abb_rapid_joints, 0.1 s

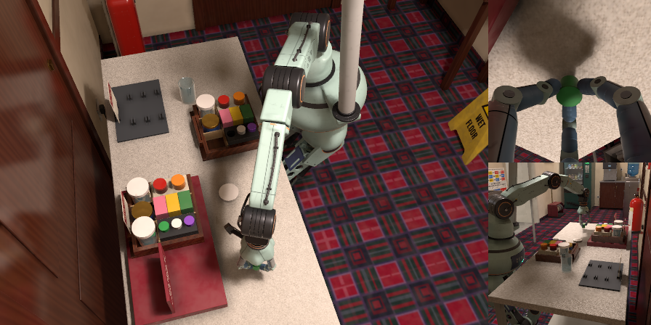R joints -62 62 49 -8 64 -128, 293 608 50, 0 1 -100, -97 -23 0, 22, tips 0 -20 146, 16 9 146, -17 9 146. Torso joints 255. Base. Camera 432 1053 1260, -13 -54 -83, -97 23 0
MoveAbsJ [-62.2,61.9,49.3,-8.4,64.3,-127.6], vmax, fine, tool0;
g_MoveTo 22.1;
Set_thumb [0.0,-19.5,145.9];
Set_index [16.5,9.0,146.1];
Set_middle [-16.6,9.1,146.2];
Set_torso [255.0];
Set_base [0.0,0.0,0.0];

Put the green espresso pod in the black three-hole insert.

MoveAbsJ [-62.4,60.6,48.9,-8.3,66.2,-127.6], vmax, fine, tool0;
g_MoveTo 7.2;
Set_thumb [0.0,-12.1,143.0];
Set_index [5.9,3.7,140.8];
Set_middle [-6.0,3.7,140.9];
